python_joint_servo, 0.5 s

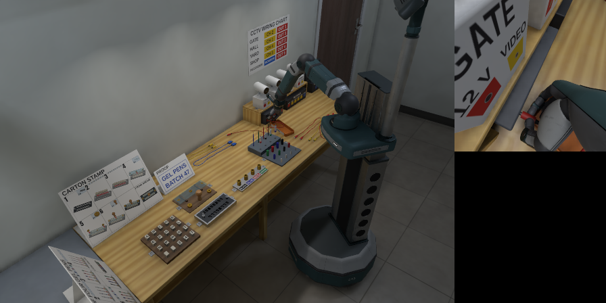R joints 75 64 85 15 86, 251 -581 29, 62 -1 -78, -71 -42 -56, 0, tips 15 36 106, 18 56 109, 7 45 62. Torso joints 719. Base. Camera 914 1293 1243, -15 -79 -59, -97 23 -6
arm.servo_j([1.309, 1.122, 1.477, 0.270, 1.493])
arm.gripper.move(0.000)
arm.move_thumb(0.015, 0.036, 0.106)
arm.move_index(0.018, 0.056, 0.109)
arm.move_middle(0.007, 0.045, 0.062)
torso.move(0.719)
base.move(0.000, 0.000, 0.000)

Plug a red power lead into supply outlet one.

arm.servo_j([1.301, 1.136, 1.438, 0.288, 1.491])
arm.move_thumb(0.020, 0.052, 0.096)
arm.move_index(0.023, 0.038, 0.096)
base.move(0.000, 0.000, 0.001)
